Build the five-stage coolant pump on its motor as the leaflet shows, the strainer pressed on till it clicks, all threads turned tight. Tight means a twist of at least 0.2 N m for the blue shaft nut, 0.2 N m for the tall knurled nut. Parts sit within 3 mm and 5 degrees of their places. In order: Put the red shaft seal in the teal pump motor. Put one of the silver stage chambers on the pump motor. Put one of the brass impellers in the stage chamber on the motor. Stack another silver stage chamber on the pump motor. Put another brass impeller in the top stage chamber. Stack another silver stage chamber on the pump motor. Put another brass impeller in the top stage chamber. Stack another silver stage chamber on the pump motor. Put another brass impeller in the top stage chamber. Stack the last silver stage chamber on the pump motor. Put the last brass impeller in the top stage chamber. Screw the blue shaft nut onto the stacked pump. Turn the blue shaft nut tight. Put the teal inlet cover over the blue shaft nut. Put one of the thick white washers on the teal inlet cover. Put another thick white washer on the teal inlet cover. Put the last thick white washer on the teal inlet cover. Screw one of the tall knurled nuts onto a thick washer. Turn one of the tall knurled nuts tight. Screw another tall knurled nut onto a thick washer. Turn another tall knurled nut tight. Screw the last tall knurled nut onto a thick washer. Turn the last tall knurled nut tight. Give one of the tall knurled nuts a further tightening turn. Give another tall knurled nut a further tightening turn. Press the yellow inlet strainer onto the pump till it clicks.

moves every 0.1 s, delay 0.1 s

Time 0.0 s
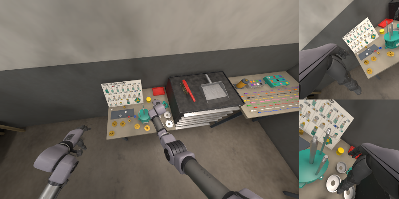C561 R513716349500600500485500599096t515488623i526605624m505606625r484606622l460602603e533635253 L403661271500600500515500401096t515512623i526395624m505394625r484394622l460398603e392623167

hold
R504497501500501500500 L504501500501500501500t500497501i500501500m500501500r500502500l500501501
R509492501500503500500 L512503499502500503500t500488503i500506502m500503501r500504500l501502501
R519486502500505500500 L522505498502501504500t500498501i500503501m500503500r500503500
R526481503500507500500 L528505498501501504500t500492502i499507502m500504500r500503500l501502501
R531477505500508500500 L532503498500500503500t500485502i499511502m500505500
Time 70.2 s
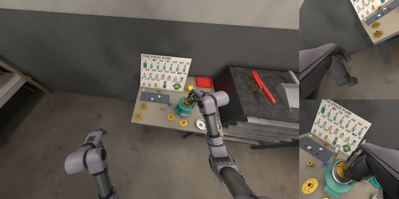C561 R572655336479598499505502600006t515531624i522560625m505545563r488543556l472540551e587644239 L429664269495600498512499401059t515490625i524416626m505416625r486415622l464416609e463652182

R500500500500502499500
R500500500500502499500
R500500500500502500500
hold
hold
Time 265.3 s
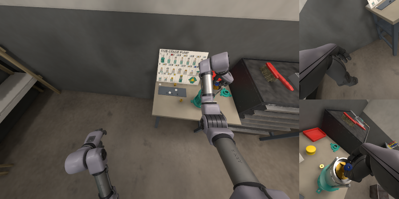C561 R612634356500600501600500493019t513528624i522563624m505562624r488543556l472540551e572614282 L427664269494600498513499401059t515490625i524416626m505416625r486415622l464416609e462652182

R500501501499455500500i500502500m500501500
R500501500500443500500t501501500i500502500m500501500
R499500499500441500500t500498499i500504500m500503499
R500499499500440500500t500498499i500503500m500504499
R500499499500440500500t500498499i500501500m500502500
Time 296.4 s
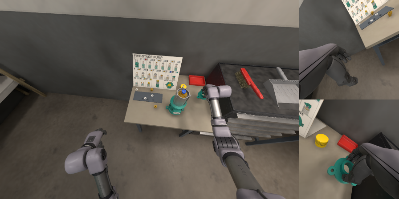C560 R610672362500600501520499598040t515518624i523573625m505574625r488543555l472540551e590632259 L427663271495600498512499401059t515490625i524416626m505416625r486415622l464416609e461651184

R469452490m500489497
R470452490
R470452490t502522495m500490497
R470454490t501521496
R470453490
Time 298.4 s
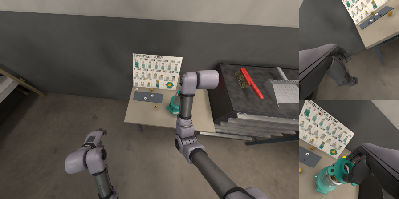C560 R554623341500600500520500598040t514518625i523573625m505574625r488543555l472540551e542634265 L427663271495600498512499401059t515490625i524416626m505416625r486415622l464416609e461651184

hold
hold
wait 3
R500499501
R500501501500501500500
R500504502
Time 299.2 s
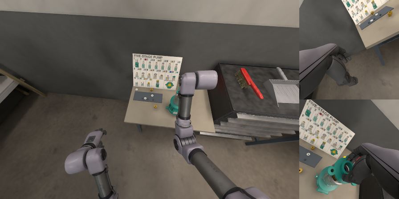C560 R554623341500600500521500598040t514518625i523573625m505574625r488543555l472540551e542634264 L427663271495600498512499401059t515490625i524416626m505416625r486415622l464416609e461651184

R500505502499501500500
R500504501
R500504501500501500500
R500505500
R500505500
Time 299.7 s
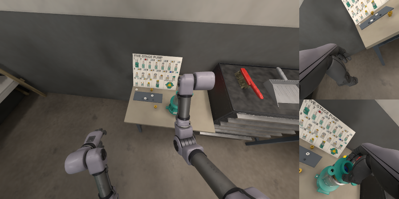C560 R554626342500600499522501597040t514518625i523573625m505574625r488543555l472540551e542635263 L427663271495600498512499401059t515490625i524416626m505416625r486415622l464416609e461651184

R500504500
R500504501
R500504501
R500505500
R500505500
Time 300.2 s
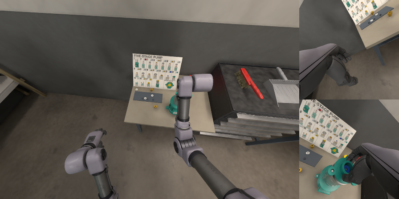C560 R554629342500600499522501597040t514518625i523573625m505574625r488543555l472540551e542636262 L427663271495600498512499401059t515490625i524416626m505416625r486415622l464416609e461651184

R500505500
R500504501
R500504501
R500503501
hold
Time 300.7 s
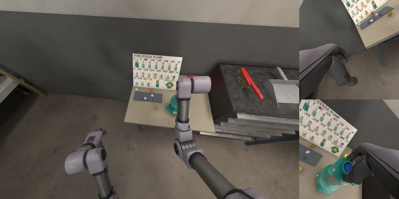C560 R554632342500600499522501597040t514518625i523573625m505574625r488543555l472540551e543637260 L427663271495600498512499401059t515490625i524416626m505416625r486415622l464416609e461651184

R500500500
R500499500t503519496i499492499
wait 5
R500500500t503517497
R500501500t503516497i499493499m500493498
Rt503515497
Rm500494498
hold
Rt502518496i499492498m500493498
R500501500500500499500t503521496i499491498m500491498
Rt503522495i499490498
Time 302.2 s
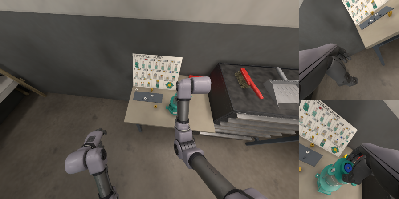C560 R554632342500600500522501597040t515518624i523573625m505573625r488543555l472540551e542638259 L427663271495600498512499401059t515490625i524416626m505416625r486415622l464416609e461651184

R499503500t502517497i499492499m500493498
Rt501506499i500497499m500498499
R500503500499500500500t500499500i500501500m500501500
hold
Rt500499500i500501500m500501500
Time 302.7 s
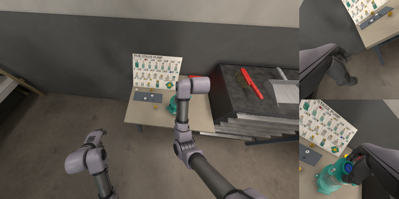C560 R554633342500600499522501598044t515515624i523573625m505575625r488543555l472540551e542638259 L427663271495600498512499401059t515490625i524416626m505416625r486415622l464416609e461651184

R500502499i500502500m500501500
Rt500498500i500504500m500504500
Rt500496500i501506500m500505500
Ri501506501m500505500
hold
R500501500i500504501
R500498500t500501500m500499500
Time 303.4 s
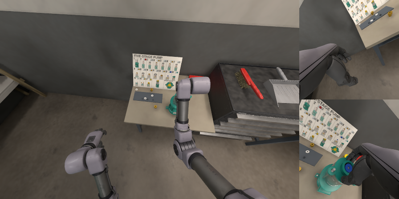C560 R554633342500600499522500598052t515512624i523577625m505580625r488543555l472540551e542638259 L427663271495600498512499401059t515490625i524416626m505416625r486415622l464416609e461651184

R500493500i500504500
R500489500t500502500r500499502l500499501
R500487500i500499499r500498506l500499504
R500489500i500498500r500497506l500498506
R500492500t500501500r500498507l500498505
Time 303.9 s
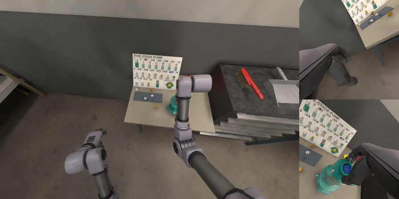C560 R554628341500600499522501598051t515513624i524580625m505579625r488542559l473539554e542635262 L427663271495600498512499401059t515490625i524416626m505416625r486415622l464416609e461651184

Rr500499505l500499504
hold
R500500500l500500502
Rr500500501
B500501501
B503508508
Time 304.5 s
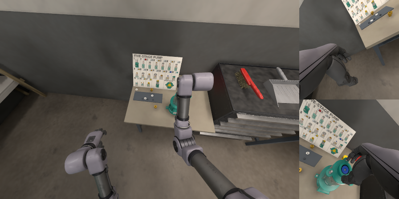C560 R554627342500600499522501598050t515514624i523579626m505579625r489540566l473537559e541635263 L427663271495600498512499401059t515490625i524416626m505416625r486415622l464416609e461651184

B508520520
B514534534
B518546545
B520553551
B520555553
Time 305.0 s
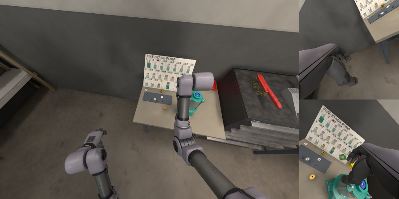C561 R544627343501600499518501598050t515514624i523579626m505579625r489540566l473537559e530636265 L420664268495600498516499401059t515490625i524416626m505416625r486415622l464416609e454652182

B519552550
B516543542
B512531531
B506515516
B504508509
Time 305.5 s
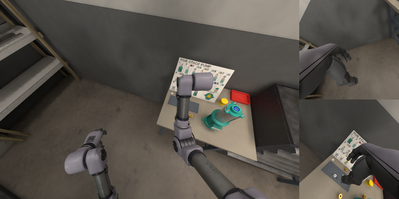C561 R552626339500600499521501598050t515514624i523579626m505579625r489540566l473537559e541634260 L426662267494600498513499401059t515490625i524416626m505416625r486415622l464416609e461650180

B509511514
B518523527
B526536540
B532546549
B535549554
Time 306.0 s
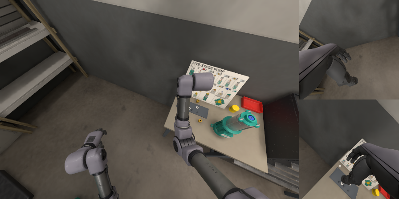C561 R547629344501600499519501598050t515514624i523579626m505579625r489540566l473537559e533637267 L423665270495600498515499401059t515490625i524416626m505416625r486415622l464416609e456653184

B533547552
B529540545
B522531535
B514519522
hold
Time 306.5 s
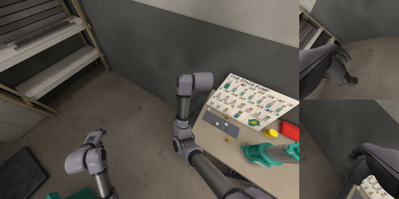C560 R548628344501600499520501598050t515514624i523579626m505579625r489540566l473537559e537636265 L423664271495600498514499401059t515490625i524416626m505416625r486415622l464416609e459652184

hold
hold
hold
hold
hold
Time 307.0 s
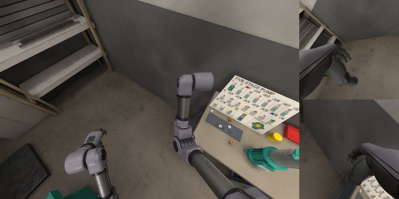C561 R555628340501600499522501598050t515514624i523579626m505579625r489540566l473537559e543636261 L429664269495600498513499401059t515490625i524416626m505416625r486415622l464416609e463652182

hold
hold
Rt500496501i500505501m500493497
Rt500488501i501514501m500476485
Rt500480500i502521500m500467465
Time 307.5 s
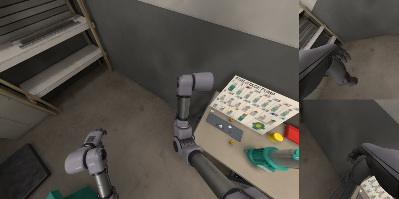C560 R557628341500600499522501598052t515511625i524583626m505574623r489540566l473537559e545636262 L430664271495600498512499401059t515490625i524416626m505416625r486415622l464416609e464652184

Rt501479498i502519498m500476459
Rm500490469
Rm500497488
Rm500499494
Rm500500497
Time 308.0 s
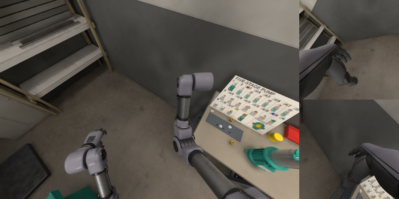C560 R557628341500600499522501598070t515488623i526605625m505543577r489540566l473537559e545636262 L430664271495600498512499401059t515490625i524416626m505416625r486415622l464416609e464652184

R501501500500501500500t500502501i500498501
R506505499500503500500t499505501i499494501
R512509498500506500500t499508501i499491501
R518514498500509500500t500510501i499491500
R524519497500512500500t500511501i499491499
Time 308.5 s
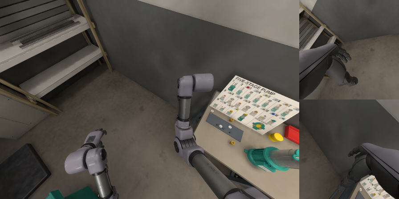C560 R559629341500600499526501596063t515492624i525598626m505543574r489540566l473537559e547637261 L430664271495600498512499401059t515490625i524416626m505416625r486415622l464416609e464652184

R530523496500515500500t500508500i499491494
R535527495500518500500i499490490
R536528496501519500500t500502496i499491487
R536528496501519500500t500505492i499491490
R537528495500519499500t500508488i499491494
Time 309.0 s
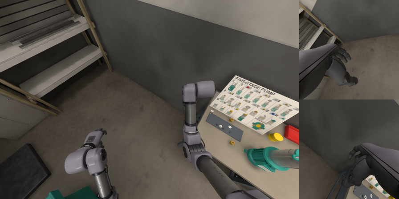C560 R577643339500600499555501583041t515505623i524579613m505543574r489540566l473537559e563644253 L430664271495600498512499401059t515490625i524416626m505416625r486415622l464416609e464652184

R537528495500519499500t500509487
R536528496500519500500t500509491
R537529496500519500500t500510496i499497500
R537528495500519499500t500501501
R536528495500519499500t500499499i500500501
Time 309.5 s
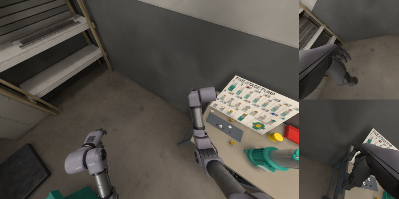C560 R595657337499600499579501562023t515519609i523571609m505543574r489540566l473537559e574645249 L430664271495600498512499401059t515490625i524416626m505416625r486415622l464416609e464652184

R536528495500519500500t500503499i500499500
R536528496501518500500i500496498
R537528496501519499500t500501500i500499500
R536528495500519499500t500502500
R536528495500519500500t501504499i500497499m500500499r500500499l500500499
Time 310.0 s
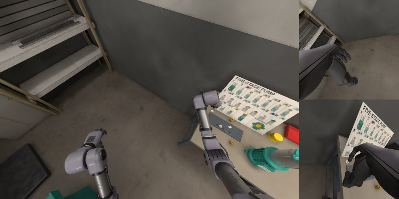C560 R614672334500600500595501531018t515522608i523568609m505543574r489540566l473537559e585643247 L430664271495600498512499401059t515490625i524416626m505416625r486415622l464416609e464652184

R536527496500518500500t500501500i500501500r500499500l500501500
R534525496500517499500t500500501m500500501r500500501
R529523496500515499500t500499501i500502501m500500501r500500501l500500501
R523518497500513499500
R518515497500510500500
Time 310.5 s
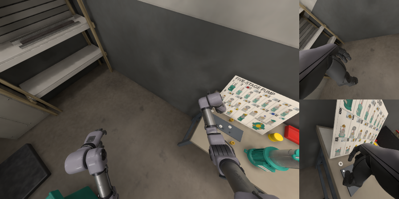C560 R632686332500600500600500500017t516524609i523569610m505543575r489540566l473538559e590639251 L430664271495600498512499401059t515490625i524416626m505416625r486415622l464416609e464652184

R513510499501507500500
R508506499
R503502500500502499500
hold
R500500500500500500500
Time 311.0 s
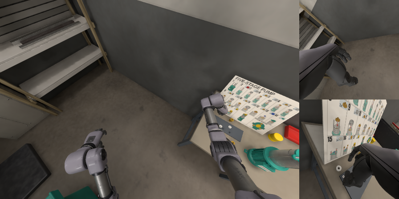C560 R638691331500600500599500488017t516524609i523569610m505543575r489540566l473538560e590636255 L430664271495600498512499401059t515490625i524416626m505416625r486415622l464416609e464652184

hold
hold
hold
R501505503500502500500
R501510505500504500500
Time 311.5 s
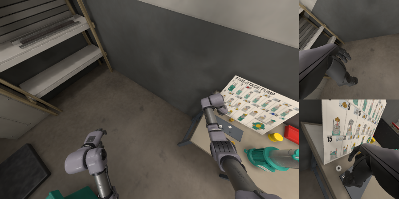C560 R639691331500600500599500488017t516524609i523569610m505543575r489540566l473538560e590636256 L430664271495600498512499401059t515490625i524416626m505416625r486415622l464416609e464652184

R501513506500505500500
R501515507500505500500
R501516505500504500500
R501514503
R501511501500501500500
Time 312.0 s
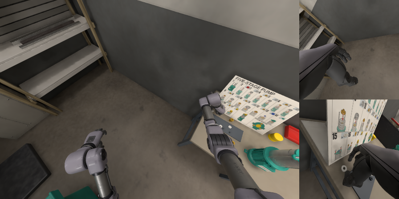C560 R639699334500600500598500480017t516524609i523569610m505543575r489540566l473538560e586632264 L430664271495600498512499401059t515490625i524416626m505416625r486415622l464416609e464652184

R500509500
R499505500
hold
hold
hold
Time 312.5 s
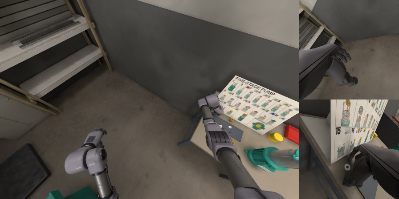C560 R639702334500600500598500480017t516524609i523569610m505543575r489540566l473538560e585631266 L430664271495600498512499401059t515490625i524416626m505416625r486415622l464416609e464652184

hold
hold
R501500500
hold
hold
R501500500
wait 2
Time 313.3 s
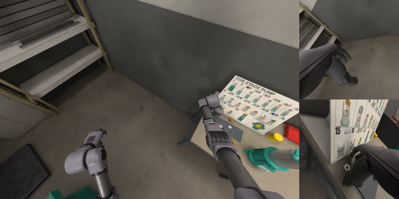C560 R640702334500600500598500480017t516524609i523569610m505543575r489540566l473538560e586631266 L430664271495600498512499401059t515490625i524416626m505416625r486415622l464416609e464652184

hold
R500501500
R500502500
R499502500
R499502500
R500502500
R500502500
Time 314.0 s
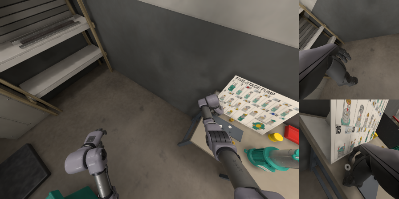C560 R640703334500600500598500480017t516524609i523569610m505543575r489540566l473538560e585630266 L430664271495600498512499401059t515490625i524416626m505416625r486415622l464416609e464652184

hold
R500502500
R500503500
R500500500
hold
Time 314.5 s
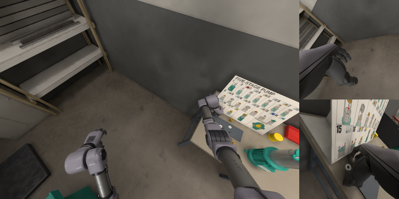C560 R640703334500600500598500480017t515524608i523568609m505543575r489540566l473538560e585630267 L430664271495600498512499401059t515490625i524416626m505416625r486415622l464416609e464652184

R500500499i500501500
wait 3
Rt500502500i500498500
Rt500505500i500495500
hold
Ri500495500
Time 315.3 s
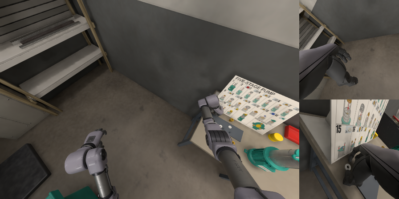C560 R640703334500600500598500480013t516527609i523566610m505543575r489540566l473538560e585630267 L430664271495600498512499401059t515490625i524416626m505416625r486415622l464416609e464652184

Ri500495500
Rt500501500i500495500
Rt500502500i500495500
Rt500503500i500495500
Rt500500499i500499499
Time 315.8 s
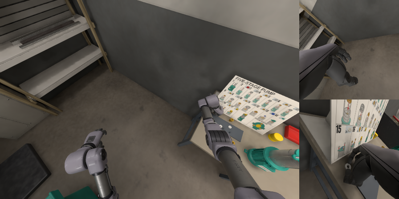C560 R640703334500600500598500480007t516529609i522559610m505543575r489540566l473538560e585630267 L430664271495600498512499401059t515490625i524416626m505416625r486415622l464416609e464652184

Rt500503498i500498498m500500498r500500498l500500498
Ri500497498m500500497r500500497
Rt501505499i500496499m500500497r500500497l500500497
Rt501504499m500500497r500500497
Rm500500497r500500497l500500498
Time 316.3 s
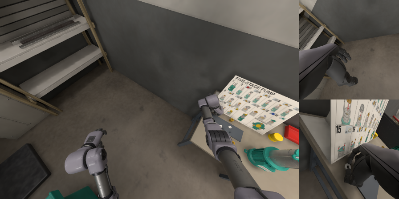C560 R640703334500600500598500480006t515530608i522558609m505544571r489540563l473538557e585630266 L430664271495600498512499401059t515490625i524416626m505416625r486415622l464416609e464652184

Rm500500497r500500497l500500498
R500499500m500500497r500500497l500500498
R499493500
R499485500i500496498m500500497r500501498l500501498
R497478501500498500500
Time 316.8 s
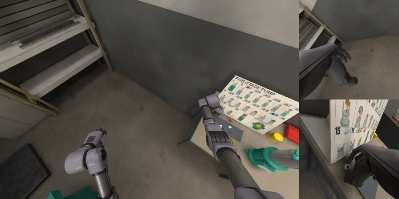C560 R639700334500600500598500480006t515530608i522558610m505544566r489540559l473538554e586631265 L430664271495600498512499401059t515490625i524416626m505416625r486415622l464416609e464652184

R494474502500496500500
R488468504500494500500m500501499r500502499l500501499
R483463506500492500500
R478456508500490500500
R476453509500488500500
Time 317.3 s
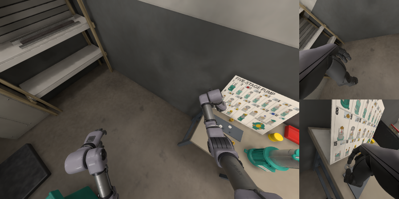C560 R632682337500600500600500492007t515530608i522558610m505545564r488543557l472539552e588636258 L430664271495600498512499401059t515490625i524416626m505416625r486415622l464416609e464652184

R475450510500487500500
R475450509499488500500
R474450509499488500500
R474450510500487501500
R474450510500487501500
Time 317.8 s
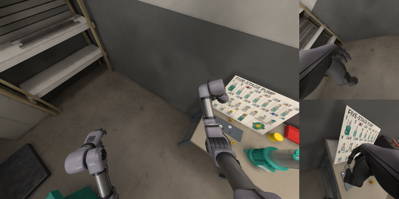C560 R620658341501600500599499512007t515530608i522558610m505545564r488543557l472539552e586636260 L430664271495600498512499401059t515490625i524416626m505416625r486415622l464416609e464652184

R476451509500488500500
R476454509500489500500
R479459508500490500500
R483465506500491500500
R486472504500493500500
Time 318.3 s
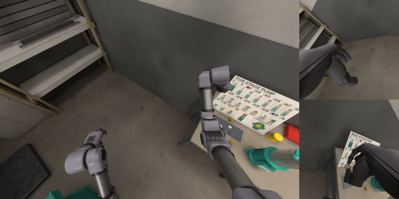C560 R608634345500600501595499533007t515530608i522558610m505545564r488543557l472539552e579631268 L430664271495600498512499401059t515490625i524416626m505416625r486415622l464416609e464652184

R490481503500495500500
R493489502499497501500
R497494501
hold
hold
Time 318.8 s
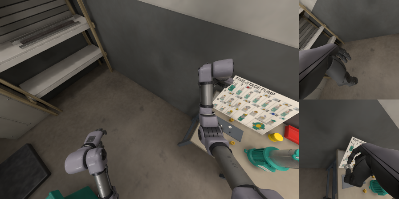C560 R604626346500600500592500539007t515530608i522558610m505545564r488543557l472539552e576628273 L430664271495600498512499401059t515490625i524416626m505416625r486415622l464416609e464652184

hold
B498498494
B494492480
B488485462
B482480447
B479477439
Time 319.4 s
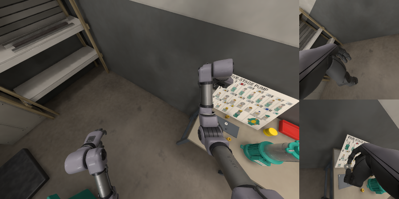C560 R610627342500600500594500535007t515530608i522558610m505545564r488543557l472539552e582628266 L433664273495600498509499400059t515490625i524416626m505416625r486415622l464416609e465652184

B479477438
B483481447
R499500501 B488486462
B494493481
B497496488
